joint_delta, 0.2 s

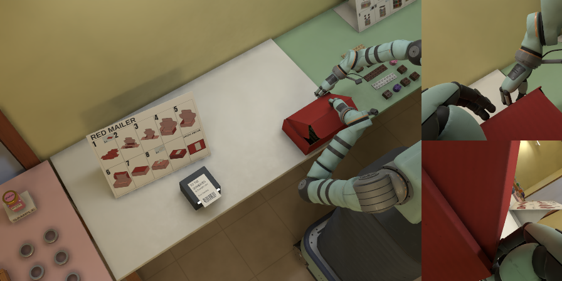R joints 88 28 -133 54 17 50 36, 558 -79 834, 14 21 -97, -6 98 21, 0, tips 12 37 104, 17 46 105, 3 42 105. L joints 34 15 -48 123 34 -110 107, 412 -26 952, 16 -33 -93, -99 -4 -16, 57, tips 13 -4 104, 17 -75 105, 3 -73 105. Torso joints 291. Base. Camera -116 890 2404, 42 -26 -87, -54 -84 -1

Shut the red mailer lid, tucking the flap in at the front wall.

R497502513500479497517500t500503500i500498500m500499500 L498523459505419552505499t499500500i500500500m500501500 T499 B500500500
